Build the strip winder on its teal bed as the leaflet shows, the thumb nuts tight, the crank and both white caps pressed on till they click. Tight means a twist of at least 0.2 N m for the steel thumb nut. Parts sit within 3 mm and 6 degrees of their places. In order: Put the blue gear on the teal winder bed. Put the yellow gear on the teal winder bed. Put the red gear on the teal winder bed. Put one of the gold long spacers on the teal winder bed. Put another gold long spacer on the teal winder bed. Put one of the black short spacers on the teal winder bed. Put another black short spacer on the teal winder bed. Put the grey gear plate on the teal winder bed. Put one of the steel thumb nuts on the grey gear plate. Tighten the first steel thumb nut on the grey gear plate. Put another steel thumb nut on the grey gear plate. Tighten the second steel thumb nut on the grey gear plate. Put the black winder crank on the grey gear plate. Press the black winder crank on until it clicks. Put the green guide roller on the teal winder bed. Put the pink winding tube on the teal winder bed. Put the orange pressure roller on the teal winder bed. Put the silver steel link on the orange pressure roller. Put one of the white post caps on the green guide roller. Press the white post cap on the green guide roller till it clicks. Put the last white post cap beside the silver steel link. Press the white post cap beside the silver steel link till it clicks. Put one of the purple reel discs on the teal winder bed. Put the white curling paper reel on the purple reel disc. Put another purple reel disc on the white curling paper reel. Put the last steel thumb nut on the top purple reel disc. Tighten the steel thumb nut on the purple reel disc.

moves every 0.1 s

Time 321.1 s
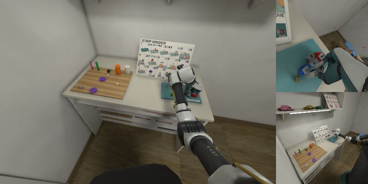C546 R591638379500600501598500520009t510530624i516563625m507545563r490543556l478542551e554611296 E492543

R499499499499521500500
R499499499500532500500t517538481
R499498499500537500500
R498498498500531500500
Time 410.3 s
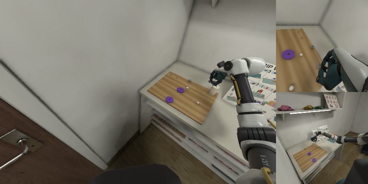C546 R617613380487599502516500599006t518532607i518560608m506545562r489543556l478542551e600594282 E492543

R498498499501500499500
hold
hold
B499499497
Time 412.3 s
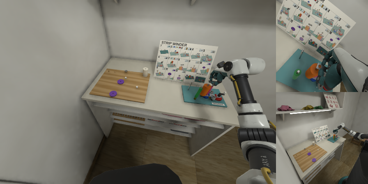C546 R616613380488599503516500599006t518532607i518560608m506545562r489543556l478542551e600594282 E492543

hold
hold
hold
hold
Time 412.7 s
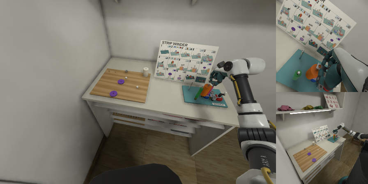C546 R617613380488599502516500599006t518532607i518560608m506545562r489543556l478542551e600594281 E492543

hold
hold
R501502499
R503505499501501501500
R502507499
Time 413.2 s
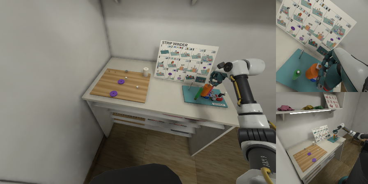C546 R618615380487599503517500599006t518532607i518560608m506545562r489543556l478542551e600594281 E492543

R501505499
R499506499
R499506498
R498504498
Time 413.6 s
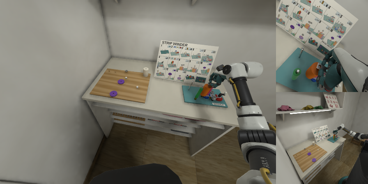C546 R618618380487599503517499598006t518532607i518560608m506545562r489543556l478542551e600595280 E492543

hold
hold
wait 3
R499497499t498504498
hold
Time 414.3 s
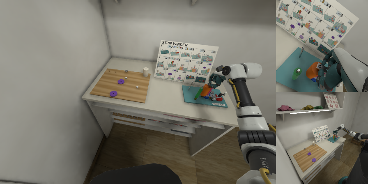C546 R618619380487599503517499598006t517532607i518560608m506545562r489543556l478542551e600595280 E492543

hold
hold
R499500498
R499502498
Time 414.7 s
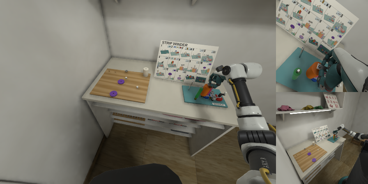C546 R618619380487599503517499598006t516532607i518560608m506545562r489543556l478542551e600596280 E492543

R499504499
R499503499
R499501499
hold
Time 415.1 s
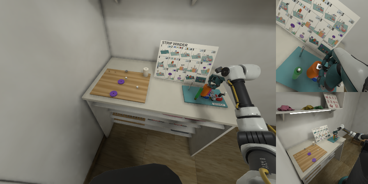C546 R618621380487599503517499598006t516532607i518560608m506545562r489543556l478542551e600596280 E492543

R500499499
hold
hold
hold
Rt501502499i501496498
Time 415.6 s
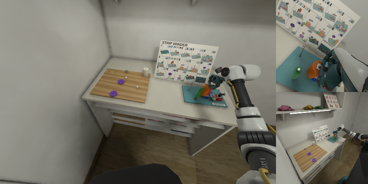C546 R618621380487599503517499598006t516532607i518560608m506545562r489543556l478542551e600596280 E492543

Rt499500500i500499500
Rt500498500i500502500
Rt499495500i499505500
Rt500493501i499507499m500499503r500499502l500499501
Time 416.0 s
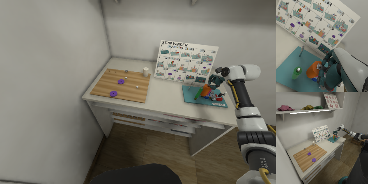C546 R618621380487599503517499598009t516530607i518562608m506545562r489543556l478542551e600596280 E492543

Rt501497500m500499506r501497503l501498504
Rr500498506l500499503
Rm500500506r500499504l501498505
R499496498i500499500m500500506r500500503l500500503
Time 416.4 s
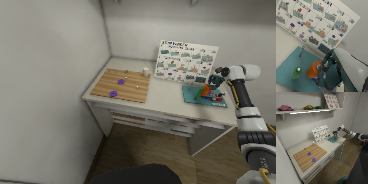C546 R618621380487599503517499598015t517526607i517567608m506544569r490540561l478540555e600596279 E492543

R499494498i500499500m500500505r500500502l500500503
R499493499m500500503r500500502l500500502
Rr500500502
Rm500500501r500500502
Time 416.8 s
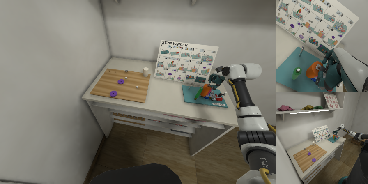C546 R618620380487599503517499598014t517527607i517567608m506544573r490540564l478540558e600596280 E492543

Rr500500502l501500501
Rr500500502
Rt501500501i500501502
Rt501494509i498509511
Rt501480517i497523517
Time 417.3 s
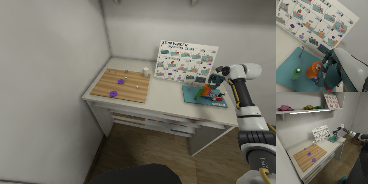C546 R618620380487599503517499598020t518524612i516573616m506544574r490540566l479540559e600596280 E492543

Rt501470515i498531513l500499500
Rt498469507i500525505
Ri501514500l500499501
Rt497491499i501507499
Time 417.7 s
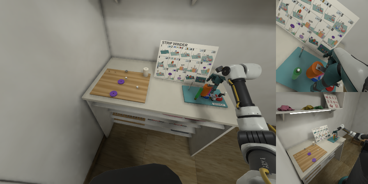C546 R618620380487599503517499598069t516490624i515604624m506544574r490540566l479539560e600596280 E492543

Rt498496499
hold
Rt500499500
R498489499t500511501i499483501
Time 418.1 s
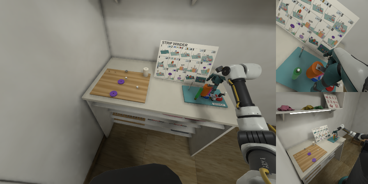C546 R618620380487599503517499598072t515488623i515605624m506544574r490540566l479539560e600596280 E492543

R496474499
R488465501500499500500t500514501i500485501
R474468503500498501500t500512500i500487500
R460482506500497501500t500513500i500486500
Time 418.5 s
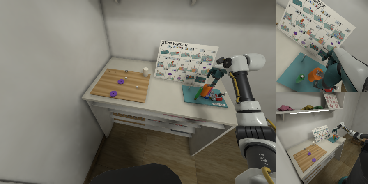C546 R611608381486599503516499599043t515505624i515583625m506544574r490540566l479539560e599594283 E492543

R451497508500496501500t500513500i500488500
R447506509500496501500t500512500i500488500
R446509510500496501500t500510500i500495500
R447510509500496501500t500509500i500495500
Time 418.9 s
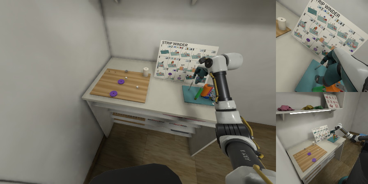C546 R590611385485599502510499599023t515519624i515571625m506544574r490540566l479539560e587601289 E492543

R447510509500496501500t500499500
R446510509500496501500t501503499i501491499m500500498r500500498l500501498
R448509509500496501500t500501500i500499500m500500501r500501500l501500500
R446510509500495501500t501507499i501496499m500500499r500500499l500500499
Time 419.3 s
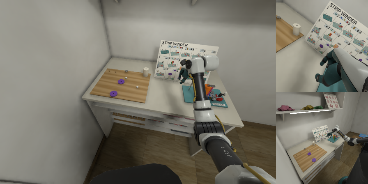C546 R568616389483599501504500600018t515522624i515566625m506544574r490540565l479539559e570607295 E492543

R447510509500496501500t500503500i500503500m500500501r500500501l500500501
R447510509500496501500i500498500
R447510509500496501500t499498501i499503501
R448510509500496500500t500503500i500497500l501500499
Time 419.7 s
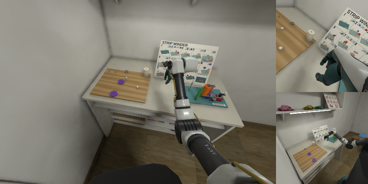C546 R546621393482598500498500600016t515524624i515567625m506544574r490540566l478539560e552609298 E492543

R448510509500496500500t500501500i500502500l501500500
R447510510500496501500
R447510509500496501500
R447509509501496501500
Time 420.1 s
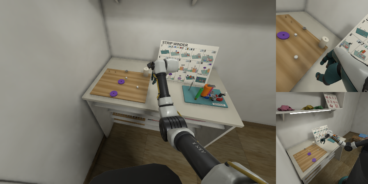C546 R524626398481598498492500600015t515526624i516568625m506544574r490540566l479539560e536607300 E492543

R448510509501497501500
R448510509500497501500
R447510509500496501500
R458507507
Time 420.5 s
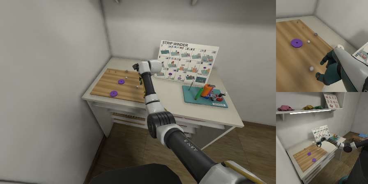C546 R503631402479598497487500599016t515526624i516568625m506544574r490540566l479539560e523602302 E492543

R478502502
R495499499
hold
R501498499500499500500
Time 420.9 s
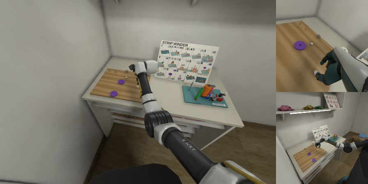C546 R500631403479598497487500599016t515526624i516568625m506544574r490540566l479539560e520600302 E492543

R500498499
hold
hold
hold
R499512499
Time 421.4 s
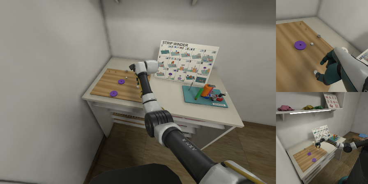C546 R500631403479598497486500599016t515526624i516568625m506544574r490540566l479539560e520600302 E492543

R499525499500501500500
R500527499
R500519499
R499512499
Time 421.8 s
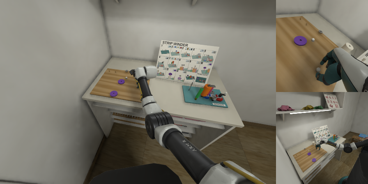C546 R500641403479598497487501599016t515526624i516568625m506544574r490540566l479539560e521602301 E492543

R499508498
R499503499
hold
R499498499
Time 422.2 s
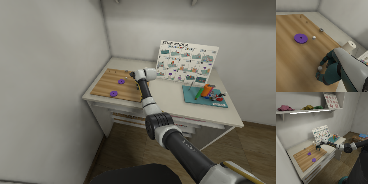C546 R500644403479598497487500599016t515526624i516568625m506544574r490540566l479539560e521602301 E492543

hold
Rt500505500i500496500
hold
Ri500496500
Rt500504500i500496500
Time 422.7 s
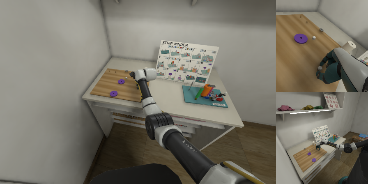C546 R500644403479598497487500599009t515530624i516565625m506544574r490540566l479539560e521602301 E492543

Ri500496500
Rt500504500i500495500
Rt500504500i500495500
Rt500501500i500499500
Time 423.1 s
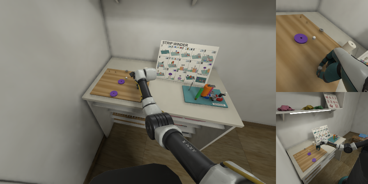C546 R500644403479598497487500599005t515533625i515561626m506544574r490540566l479539560e521602301 E492543

Rt500505498i501495498m500500499r500500499l500500499
Rt500507497i501493497m500500497r500500497l500500497
R500496499t500508498i501492498
R502483498m500500497r500500497l501500497
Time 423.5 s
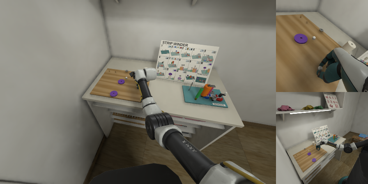C546 R500643403479598497487500599004t515534624i516560625m506544571r490540563l479539557e521602301 E492543

R506469497500499500500m500500497r500500497l501500498
R519467493500497500500t501507498m500500497l500500498
R534473489500496500500m500500497r500500497l500500498
R544481486500495500500
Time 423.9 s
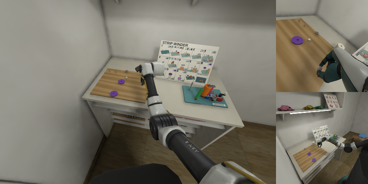C546 R510631400479598497483500599004t515534624i516560626m507544568r490540560l479539554e525604301 E492543

R548485485500495500500m500500497r500501498l500501498
R549487485500494500500
R548486485500494500500
R549486485499494500500m500501498r500501499l500501499
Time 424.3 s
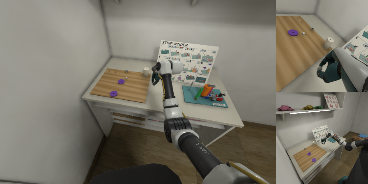C546 R531626394480598495475499597004t515534624i516560626m507544566r490541559l479540553e541609299 E492543

R549486485499495500500
R549486485500495500500
R548486485500494500500r499501499
R548485485500494500500
